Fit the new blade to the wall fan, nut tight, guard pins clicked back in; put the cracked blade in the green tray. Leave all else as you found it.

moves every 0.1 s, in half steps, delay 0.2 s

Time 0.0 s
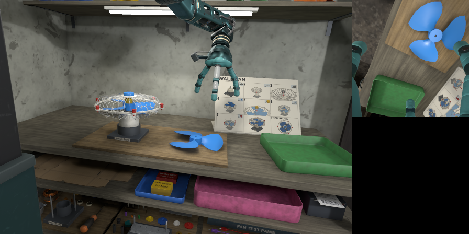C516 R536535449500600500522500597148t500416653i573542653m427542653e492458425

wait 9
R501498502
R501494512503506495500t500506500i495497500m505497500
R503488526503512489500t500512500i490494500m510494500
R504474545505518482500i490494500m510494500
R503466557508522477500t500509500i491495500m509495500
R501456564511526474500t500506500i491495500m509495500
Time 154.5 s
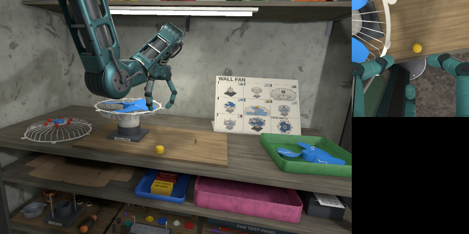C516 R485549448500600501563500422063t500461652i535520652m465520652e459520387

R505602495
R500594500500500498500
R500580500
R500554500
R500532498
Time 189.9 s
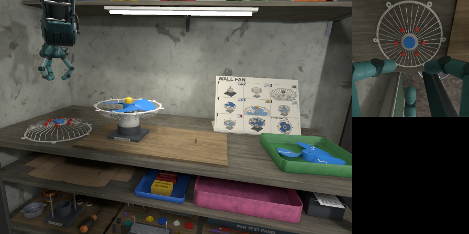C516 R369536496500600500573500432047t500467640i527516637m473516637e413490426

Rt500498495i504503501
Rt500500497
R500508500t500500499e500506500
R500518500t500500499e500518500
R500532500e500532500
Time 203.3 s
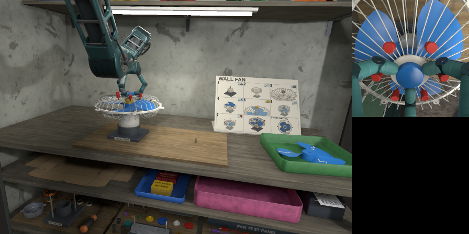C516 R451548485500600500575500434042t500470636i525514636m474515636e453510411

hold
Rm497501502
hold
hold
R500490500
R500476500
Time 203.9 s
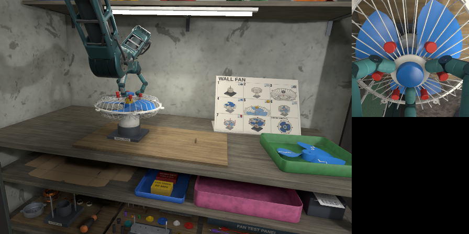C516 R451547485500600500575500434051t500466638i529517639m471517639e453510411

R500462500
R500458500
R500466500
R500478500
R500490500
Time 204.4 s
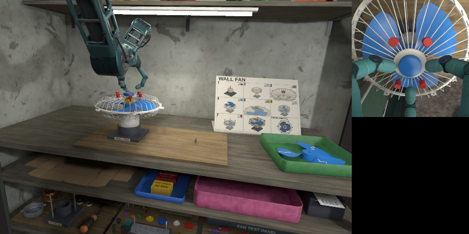C516 R451540485500600500575500434052t500466638i530517639m470517639e453509413

hold
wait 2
Rt500498502i502501502m498501502
Rt500487509i511506509m489506509
Rt500472514i527515514m473515514
Rt500458512i537521511m463521511
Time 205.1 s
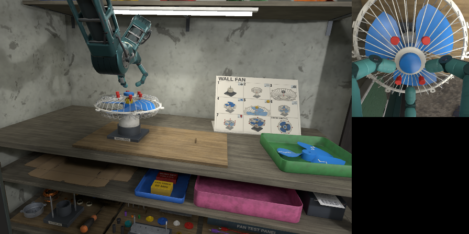C516 R451538485500600500575500434052t500466639i530517639m470517639e453508414

Rt500466506i533519505m467519505
Rt500478500
Rt500490499
Rt500495499
Rt500497500
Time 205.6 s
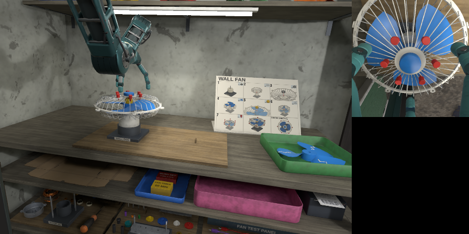C516 R451538485500600500575500434141t500423654i569540653m431540653e453508414

Rt500503500i500500499m500500499
Rt500509502i494496502m507496502
Rt500520506i486492505m514492505
Rt500520505i486492504m514492504
Rt500520504i486492503m514492503
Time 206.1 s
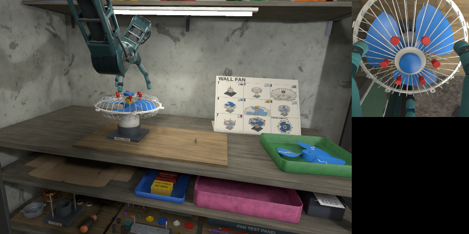C516 R451538485500600500575500434148t500419653i572542653m428541653e453508414

Rt500521503i486492503m514492503
Rt500521501i486492502m514492502
Rt500521500i486492501m514492501
Ri486492500m514492500
Rt500511498i486492499m514492499
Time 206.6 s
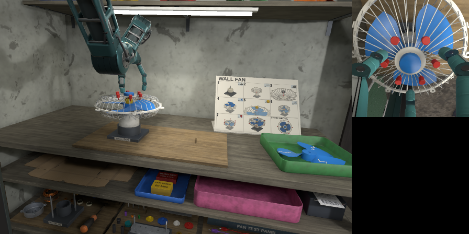C516 R451538485500600500575500434094t500452660i551529659m449529658e453508414

Rt500508497i486492498m514492498
Rt500507497i486492498m514492498
Rt500507496i488493497m512493497
R502500498502502500500t500510495i486492495m513492495
R504500489502506502500
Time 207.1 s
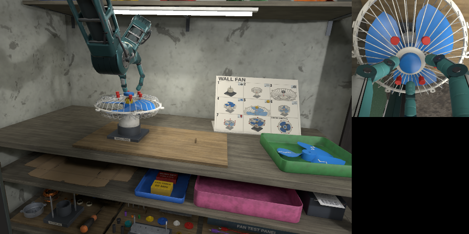C516 R451538485500600500575500434050t500471657i530518657m470517657e453508414

R506502479505512503500t500505498
R510502466507518505500
R514502455511524504500
R515504450511526504500
R514506455509526504500
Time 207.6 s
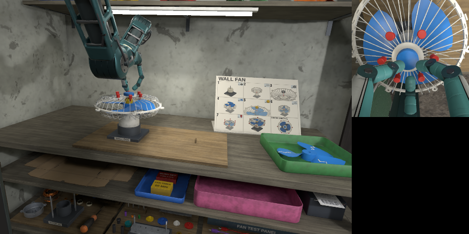C516 R452538481498600504569504428023t500480652i517510652m483510652e453512409

R509516470507520503500
R503526485504510501500
R502526498
R500520502
R500510502
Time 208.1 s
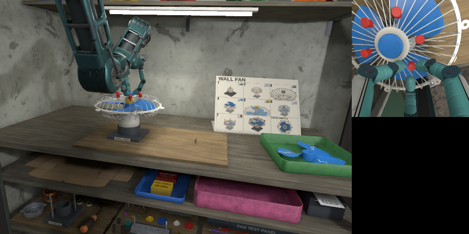C516 R455541472496599512555512417023t500480652i517510652m483510652e452519395

R500504500
hold
hold
Rt500505500i496498500m504498500
hold
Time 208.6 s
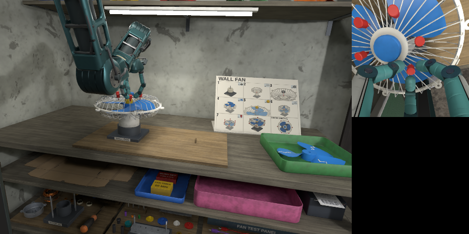C516 R455544472496599512554512417023t500480652i517510652m483510652e452519394

R502500500i496498500
Rt500505500i496498500m504498500
Rt500505500i496498500m504498500
Rt500499500i499500500m502499500
Rt500510494i487492492m513493492
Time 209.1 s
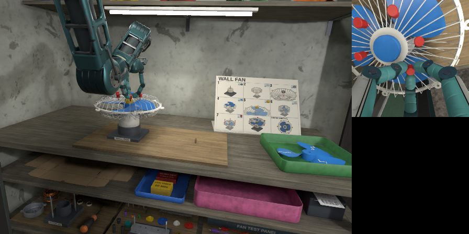C516 R455544472496599512554512417014t500486652i513508653m486508652e452519394

Rt500521486i473485479m526485480
Rt500530479i464479467m535480468
Rt500529481i465480469m534481470
Rt500528481i466480470
hold
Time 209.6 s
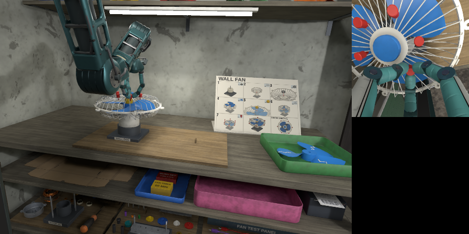C516 R455544472496599512554512417009t500488651i511506652m489507651e452519394

hold
R504494487498504500500
R509490470496510499500
R517492448491518498500
R522498431487524496500
R525500424485528497500
R524504429485526497500
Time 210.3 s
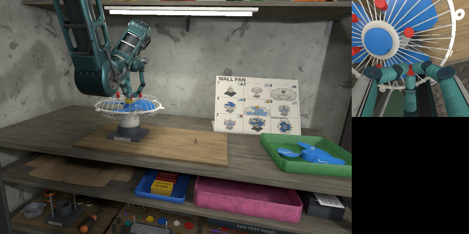C516 R457543466498600509549509413008t500488651i511506651m489506651e451520390

R517518450489518498500
R509530474493510497500
R504528489498504498500
R500518498
R500510500
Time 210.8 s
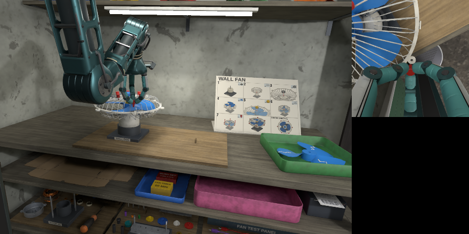C516 R462546451501600500531499405008t500488651i511506651m489506651e449522381

hold
hold
hold
R500506500
R500512500
R500514500
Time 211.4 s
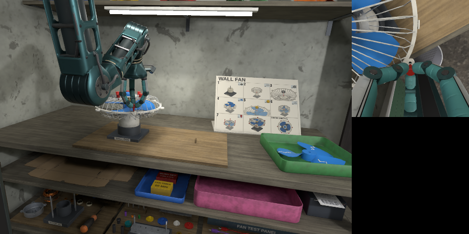C516 R463549450501600499531499405008t500488651i511506651m489506651e449523379

R500512500
R500510500
R500510500
R500510500
hold
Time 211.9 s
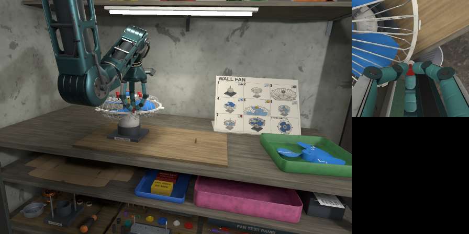C516 R462551450501600500531499405008t500488651i511506651m489506651e448523378

hold
hold
R500512500
R500520500
R500526498
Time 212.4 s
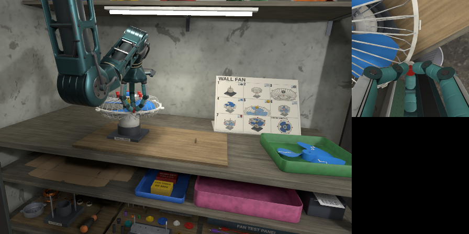C516 R462552450501600500531499405008t500488651i511506651m489506651e448523378

R500526498
R500520500
R500518500
R500512500
R500506500
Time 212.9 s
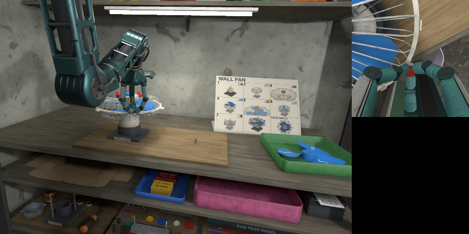C516 R462554450502600501531500405008t500489651i511506651m489506651e448523377

R500504500
hold
hold
R500506500t500515492i481489487m519489488
R500508500t500501500i499500500m501500500
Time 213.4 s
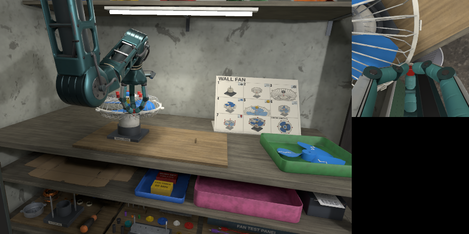C516 R462554450501600500531499405008t500488651i511506651m489506651e448523377

Rt500499500i501500500m499500500
R500506500t500498500i501501500m499500500
R500504500t500498499m499501499
R500498500i501501500
R500494500t500498500m499501500
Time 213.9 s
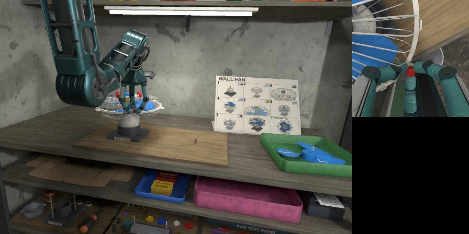C516 R462554450501600500531499405013t500486651i513507652m487508651e448523377

R500490500t500499500
hold
Ri501501500
R500500500t500498501i502501500m499501501
Rt500497501i502501500m498501501
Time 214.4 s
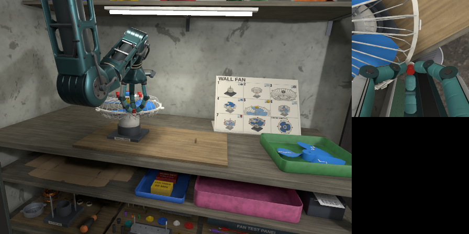C516 R462553450501600500531499405016t500484651i514508652m486508651e448523377

R500496500i502501501
R500478498t500498501
R501458504500500502500
R503448528501500506500
R506448554502500510500
R507464582503500514500
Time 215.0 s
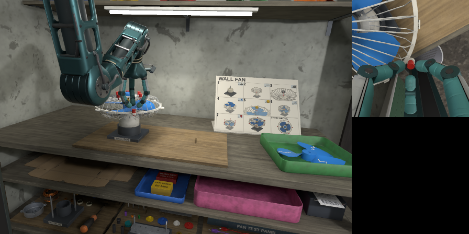C516 R462548451501600500531500405021t500481652i516509653m484509652e449523379

R510480600503500516500
R509488602503500518500
R507492594505502517500
R504506568504502513500
R501520540503500508500
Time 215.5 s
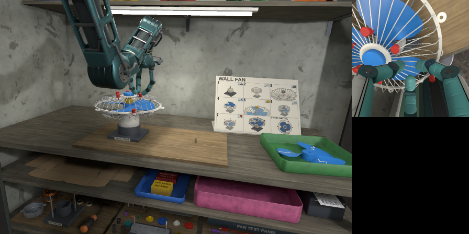C516 R464540471489599501531505405021t500481652i516509653m484509652e456516400

R499524518
R497520505
hold
hold
hold
